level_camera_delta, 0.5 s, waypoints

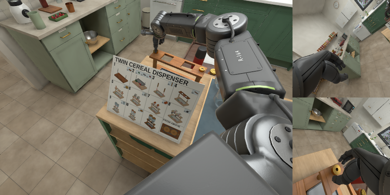R 56 431 693, 0 100 -2, 5 2 100, 43, tips 13 12 104, 20 67 105, 5 67 105, -8 34 55, -18 33 50. L -556 177 184, -10 93 36, 1 36 -93, 16, tips 13 -25 105, 20 -53 105, 5 -54 106, -8 -34 55, -18 -33 50. Base. Head -33 52. Camera 633, 0 79 61, 100 0 0

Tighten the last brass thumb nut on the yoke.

R500503502501420502497t500501500i500499500m500498500r500500501l500500500 L499501501500500500501t500500500i500500500m500500500r500500500l500501499 B500500501 E500496
